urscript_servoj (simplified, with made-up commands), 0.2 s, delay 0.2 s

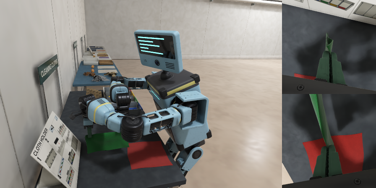R joints 117 -5 -89 91 -85 90 -85, 380 114 174, 0 0 -100, 2 -100 0, 2. L joints 108 22 -78 77 84 -99 55, 570 117 173, 0 0 -100, 1 -100 0, 2. Torso joints 447. Base. Camera 503 1009 743, -23 -91 -34, -97 23 4
right: servoj([2.0354, -0.0831, -1.5598, 1.5811, -1.4902, 1.5753, -1.4922])
right: rq_move(250)
left: servoj([1.8824, 0.3765, -1.3655, 1.3487, 1.4633, -1.7345, 0.9631])
left: rq_move(250)
set_torso([0.447])
set_base([0.000, 0.000, 0.0000])

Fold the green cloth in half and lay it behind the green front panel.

right: servoj([2.0640, -0.0715, -1.5258, 1.6343, -1.4522, 1.6057, -1.4567])
right: rq_move(248)
left: servoj([1.9010, 0.3919, -1.3403, 1.4099, 1.4943, -1.7740, 1.0207])
left: rq_move(247)
